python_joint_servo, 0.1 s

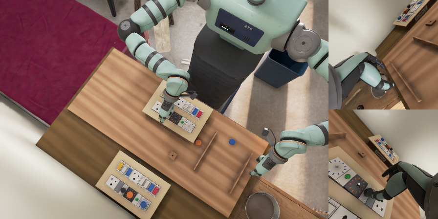R joints 76 42 -63 110 78 -107 113, 517 -60 120, 1 1 -100, 100 0 1, 34, tips 13 6 104, 13 70 106, 5 36 63. L joints 68 93 -63 116 86 -64 68, 505 342 161, 0 0 -100, -100 1 0, 29, tips 13 -10 104, 13 -67 105, 5 -37 63. Torso joints 253. Base. Camera 708 57 1107, -20 -14 -97, -55 83 0
right.servo_j([1.321, 0.733, -1.099, 1.912, 1.354, -1.870, 1.977])
right.gripper.move(0.034)
right.move_thumb(0.013, 0.006, 0.104)
right.move_index(0.013, 0.070, 0.106)
right.move_middle(0.005, 0.036, 0.063)
left.servo_j([1.195, 1.619, -1.101, 2.030, 1.499, -1.119, 1.194])
left.gripper.move(0.029)
left.move_thumb(0.013, -0.010, 0.104)
left.move_index(0.013, -0.067, 0.105)
left.move_middle(0.005, -0.037, 0.063)
torso.move(0.253)
base.move(0.000, 0.000, 0.000)

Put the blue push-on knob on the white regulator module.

right.servo_j([1.356, 0.822, -1.052, 1.962, 1.453, -1.892, 1.954])
right.gripper.move(0.037)
right.move_thumb(0.013, 0.005, 0.104)
right.move_index(0.013, 0.072, 0.105)
left.servo_j([1.171, 1.599, -1.112, 2.137, 1.398, -1.156, 1.352])
left.gripper.move(0.025)
left.move_thumb(0.013, -0.012, 0.104)
left.move_index(0.013, -0.065, 0.105)
left.move_middle(0.005, -0.036, 0.063)
